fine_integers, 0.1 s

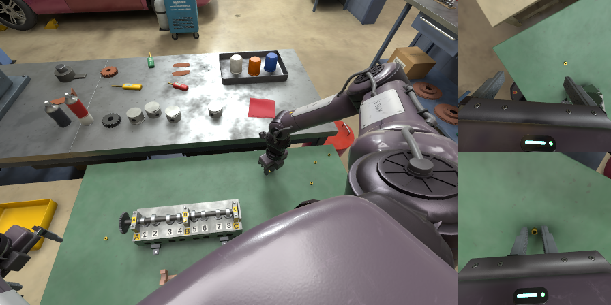R 389 -459 15, 0 0 -100, -6 -100 0, 24. L 479 305 182, 0 0 -100, 50 -87 0, 110. Base. Head -36 54. Camera 114 -45 790, 47 -34 -81, -59 -81 0
38904,-45890,1549,-31391,998,-10,2436,47930,30457,18237,30348,8064,-25,11000,0,0,0,-6283,9418

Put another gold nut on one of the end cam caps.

38907,-45881,1552,-31392,990,-15,36,47935,30451,18238,30330,8059,-36,11000,-8,-14,-4,-6281,9420
